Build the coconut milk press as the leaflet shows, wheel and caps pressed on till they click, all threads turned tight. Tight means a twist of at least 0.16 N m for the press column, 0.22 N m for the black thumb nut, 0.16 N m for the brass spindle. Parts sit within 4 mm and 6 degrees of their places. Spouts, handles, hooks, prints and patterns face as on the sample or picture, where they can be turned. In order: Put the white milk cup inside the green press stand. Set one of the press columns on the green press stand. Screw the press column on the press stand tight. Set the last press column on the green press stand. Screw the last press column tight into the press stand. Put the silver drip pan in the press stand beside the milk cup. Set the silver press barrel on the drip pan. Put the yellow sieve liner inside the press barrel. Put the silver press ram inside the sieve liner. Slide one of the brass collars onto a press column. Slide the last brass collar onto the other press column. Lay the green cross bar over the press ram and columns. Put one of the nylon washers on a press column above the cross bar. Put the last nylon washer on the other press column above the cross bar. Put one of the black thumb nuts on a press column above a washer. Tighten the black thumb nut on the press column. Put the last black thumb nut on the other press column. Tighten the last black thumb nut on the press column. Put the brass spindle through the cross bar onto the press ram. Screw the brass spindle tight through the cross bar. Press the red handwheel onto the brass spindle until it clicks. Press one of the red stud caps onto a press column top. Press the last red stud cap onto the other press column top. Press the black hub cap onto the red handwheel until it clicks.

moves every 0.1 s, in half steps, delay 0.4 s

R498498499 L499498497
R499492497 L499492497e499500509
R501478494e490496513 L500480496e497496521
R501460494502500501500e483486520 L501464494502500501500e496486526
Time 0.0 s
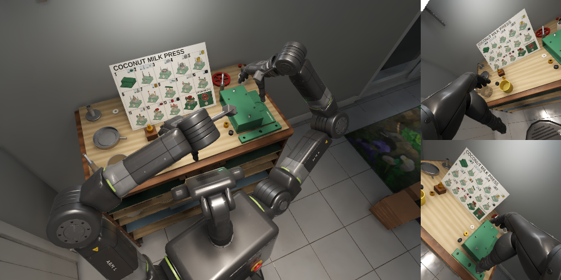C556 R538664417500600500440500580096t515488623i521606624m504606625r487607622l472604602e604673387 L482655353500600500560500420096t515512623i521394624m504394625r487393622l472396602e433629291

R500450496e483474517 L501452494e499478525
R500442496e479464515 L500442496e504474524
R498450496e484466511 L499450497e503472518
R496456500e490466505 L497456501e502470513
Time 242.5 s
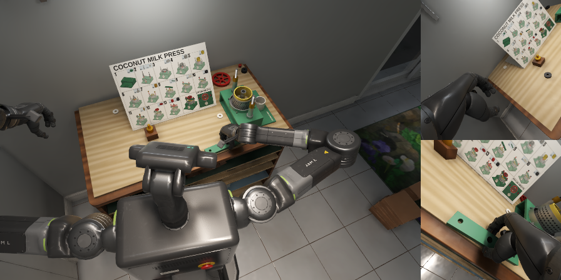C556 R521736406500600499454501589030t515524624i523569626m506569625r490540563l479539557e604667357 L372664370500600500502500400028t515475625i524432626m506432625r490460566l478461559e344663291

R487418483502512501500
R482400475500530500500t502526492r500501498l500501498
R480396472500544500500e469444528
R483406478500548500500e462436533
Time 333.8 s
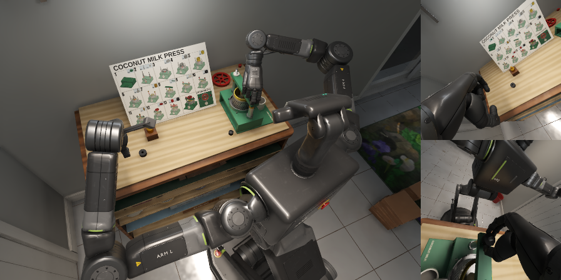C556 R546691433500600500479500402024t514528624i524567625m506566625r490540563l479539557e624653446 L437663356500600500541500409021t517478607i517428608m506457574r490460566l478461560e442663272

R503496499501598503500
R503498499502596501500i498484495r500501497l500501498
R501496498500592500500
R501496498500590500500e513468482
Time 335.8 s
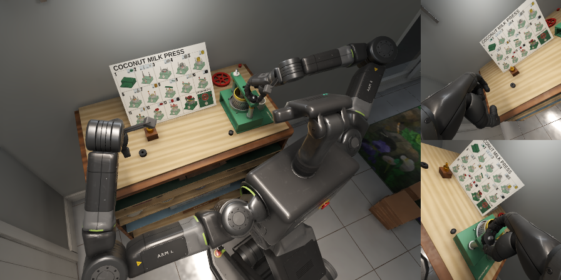C556 R546691433500600500426500568024t515528624i524567625m507566625r490543556l478541551e641637435 L437663356500600500541500409021t517478607i517428608m506457574r490460566l478461560e442663272

R500498500500498500500
R502498501t518531487i497484494
hold
hold
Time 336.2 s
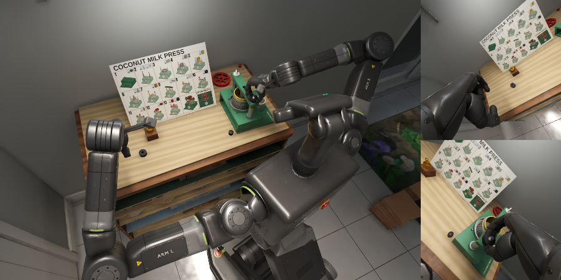C556 R546691432500600500442500581023t509528624i524566625m507567625r490543556l478541551e636634435 L437663356500600500541500409021t517478607i517428608m506457574r490460566l478461560e442663272

hold
Rt515528490i498485495m499485494
R501496498t507512497i499494498m499494498
Rt500499500i500501500m500501500
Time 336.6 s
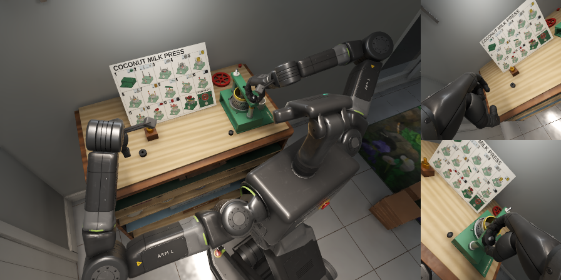C556 R546691432500600500440500580024t510528624i524566625m507567625r490543556l478541551e636635435 L437663356500600500541500409021t517478607i517428608m506457574r490460566l478461560e442663272

Ri499501500
Rt501498500i499502500m500501500
Rt501498500i499502500m500502500
R502490501t502495500i500504500m500504500
R502482501t503494500i500506500m500506499r500500503l501498503
R502468501t504496500i500504500m500503499r500498506l501498505
R502456501500502500500i500501500m500500499r500496505l500499504
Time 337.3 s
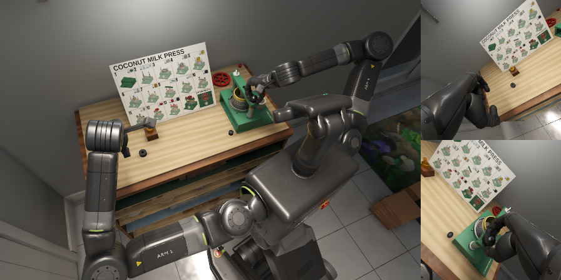C556 R546691432500600500441500580028t509526624i524568625m506569626r490543556l478541551e636634435 L437663355500600500541500409021t517478607i517428608m506457574r490460566l478461560e442663272

R502460501500512500500r500498505l500499502e494474487
R502472501500520500500t501500500m500499500r500501503l500500502e487470487
R502480501500514500500t501500501r500501503
R499484502500506500500r500500502
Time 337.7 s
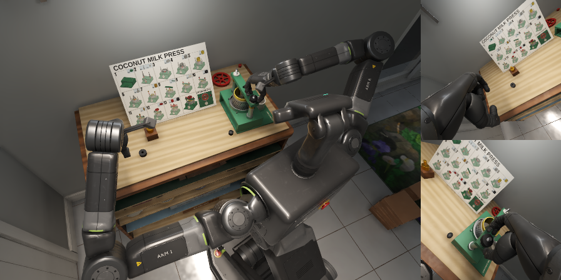C556 R546686432500600500441500581039t513520624i524574625m506575625r490542560l479539555e637633434 L437663355500600500541500409021t517478607i517428608m506457574r490460566l478461560e442663272

R501490503l500500502
Rr500499501
hold
Rr500500501l501500501
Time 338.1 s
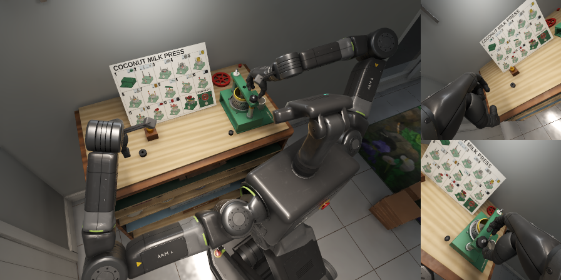C556 R546680432500600500449500586038t514520624i524573625m506573625r490541564l478539557e635628432 L437663355500600500541500409021t517478607i517428608m506457574r490460566l478461560e442663272

Rl501500501
hold
hold
R501500503
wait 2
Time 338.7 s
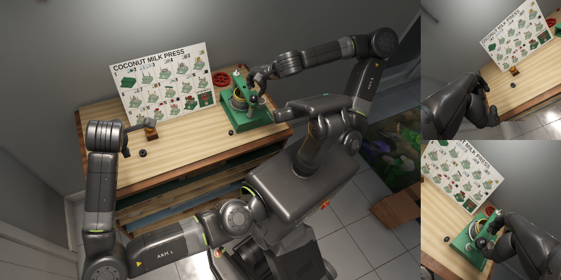C556 R545679432500600500450500586038t515520625i524573625m506573625r490540566l479539559e635628432 L437663355500600500541500409021t517478607i517428608m506457574r490460566l478461560e442663272

hold
B501502505
B503510519
B506519537
B508527550
R489498496 B509529555
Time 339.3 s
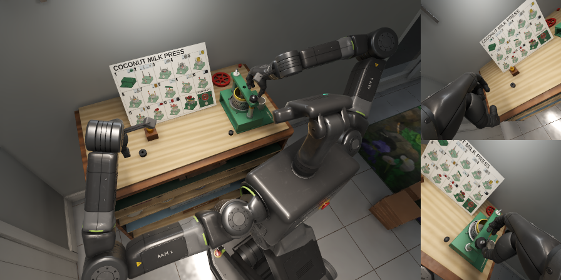C556 R545680432500600500450500586038t515520625i524573625m506573625r490540566l479539559e635628432 L437663355500600500541500409021t517478607i517428608m506457574r490460566l478461560e442663272

B509527551
B506519537
B503509518
hold
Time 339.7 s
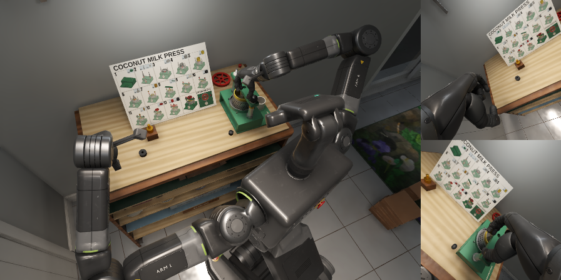C556 R526680426500600500440500580038t515520625i524573625m506573625r490540566l479539559e610628437 L427663337500600499552500414021t517478607i517428608m506457574r490460566l478461560e441663252

hold
hold
hold
hold
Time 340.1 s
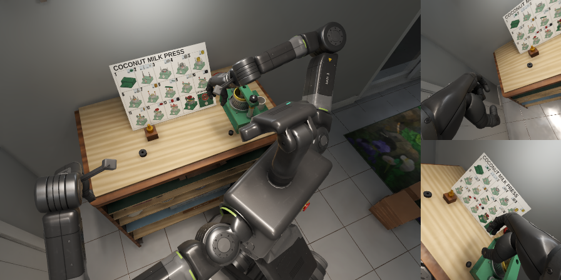C556 R508679419501600500433500574038t515520625i524573625m506573625r490540566l479539559e598629439 L418664321501600500560500420021t517478607i517428608m506457574r490460566l478461560e442662242

hold
hold
hold
R493498500t500499500i500502500m500501500
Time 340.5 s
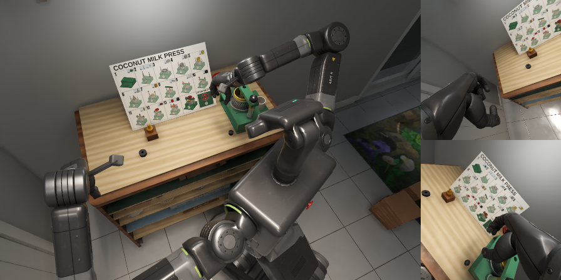C556 R511679420500600500433500574038t515520625i524573625m506573625r490540566l479539559e598628439 L420663323500600500559500419021t517478607i517428608m506457574r490460566l478461560e442663242

R478498494t500497500i500504500m500503500
R454498484
R432496478i500502500
R414494472
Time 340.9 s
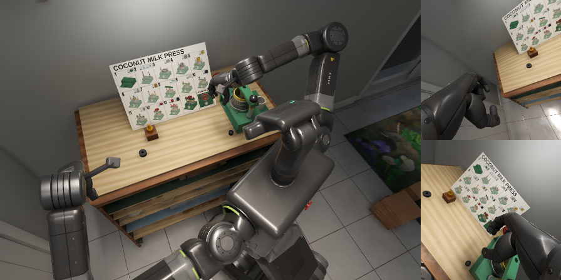C556 R510679420500600500433500574038t515520625i524573625m506573625r490540566l479539559e597628438 L419663322500600500559500419021t517478607i517428608m506457574r490460566l478461560e442663242

R407494468e403472472
R404494466e402476465
R401494466e402484462
R403494467e406494462
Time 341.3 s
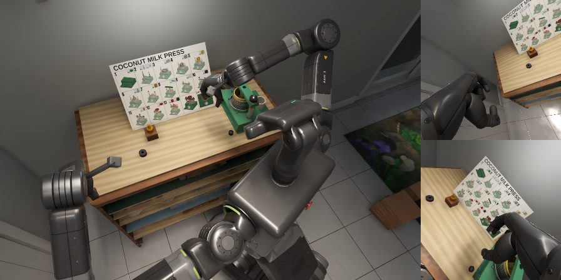C556 R501679417500600500433500574044t514518625i524577625m506576625r490540566l479539559e587624437 L420663322500600500559500419021t517478607i517428608m506457574r490460566l478461560e442663242

R405494468e410500460
R403494467e410506455
R406494467e415510451
R410496467501498503500e420514450
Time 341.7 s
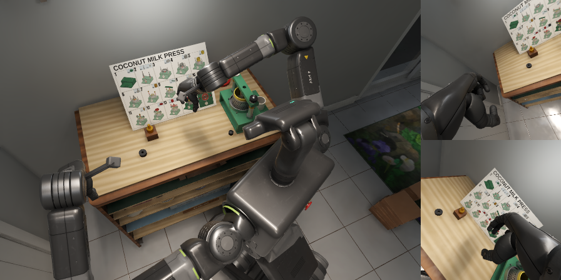C556 R476678409501600500433501574044t514517625i524577625m506576625r490540566l479539559e560619428 L419663322500600500559500419021t517478607i517428608m506457574r490460566l478461560e442663242

R419498472e428518452
R430506477e435522456
R438514479e441536467
R448524482e444550480
